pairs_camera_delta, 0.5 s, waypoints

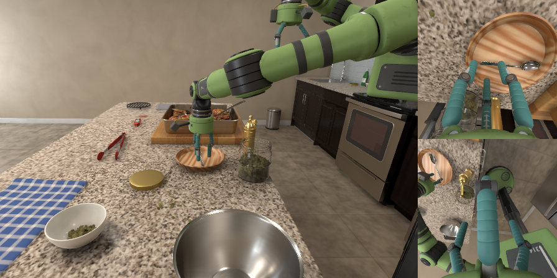R 266 -302 791, -1 93 36, 70 -25 67, 102. L -27 56 821, -2 93 36, -64 -29 71, 44. Camera 403, 1 -93 -36

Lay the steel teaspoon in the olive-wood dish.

R: position x=+0 y=+0 z=+0 grip=+1 | L: position x=+1 y=-90 z=-35 rotation rx=+0.0 ry=+0.0 rz=+0.0 grip=+26
